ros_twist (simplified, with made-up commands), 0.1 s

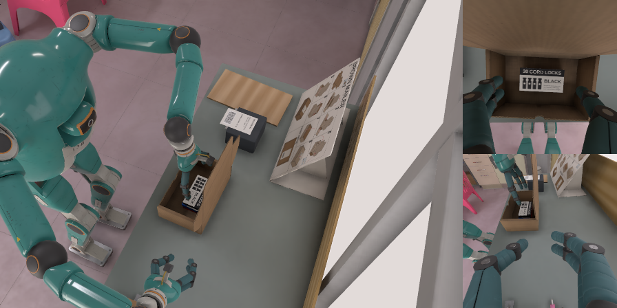R 608 -286 183, 2 83 -56, 100 -2 0, 36, tips 0 -28 146, 12 26 146, -12 26 146. L 537 -1 120, 24 0 -97, -5 -100 -1, 117, tips 0 68 145, 12 -66 147, -12 -66 146. Base. Camera 813 -632 1358, -14 52 -84, 93 36 6

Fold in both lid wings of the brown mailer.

right_twist: {linear: {x: 0.000, y: 0.000, z: 0.000}, angular: {x: 0.00, y: 0.00, z: 0.00}}
right_gripper: {position: 0.036}
right_thumb: {thumb_x: 0.000, thumb_y: 0.000, thumb_z: 0.000}
right_index: {index_x: 0.000, index_y: 0.000, index_z: 0.000}
right_middle: {middle_x: 0.000, middle_y: 0.000, middle_z: 0.000}
left_twist: {linear: {x: 0.000, y: 0.000, z: 0.000}, angular: {x: 0.00, y: 0.00, z: 0.00}}
left_gripper: {position: 0.117}
left_thumb: {thumb_x: 0.000, thumb_y: 0.000, thumb_z: 0.000}
left_index: {index_x: 0.000, index_y: 0.000, index_z: 0.000}
left_middle: {middle_x: 0.000, middle_y: 0.000, middle_z: 0.000}
cmd_vel: {linear: {x: 0.000, y: 0.000}, angular: {z: 0.00}}
